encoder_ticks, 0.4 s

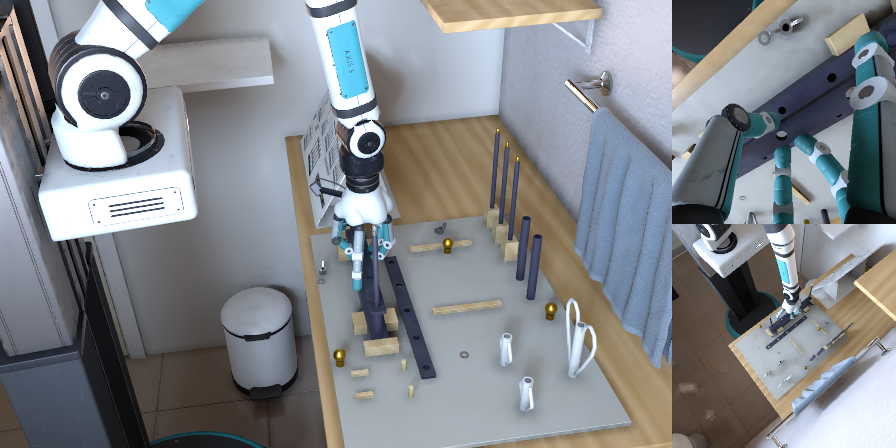R joints -11 48 122 5 10 12, 450 83 832, 0 1 -100, 100 -10 0, 22, tips 0 -20 146, 96 -31 142, 12 14 146, -12 14 146, -89 -29 145. Torso joints 801. Camera 199 -989 1635, 15 82 -55, 97 -22 -6
1918,2591,3439,2105,2159,2186,22,0,-20,146,96,-31,142,12,14,146,-12,14,146,-89,-29,145,801

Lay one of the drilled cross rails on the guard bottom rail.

1917,2590,3439,2106,2160,2185,22,0,-21,146,96,-31,142,12,15,146,-13,15,146,-90,-29,145,801
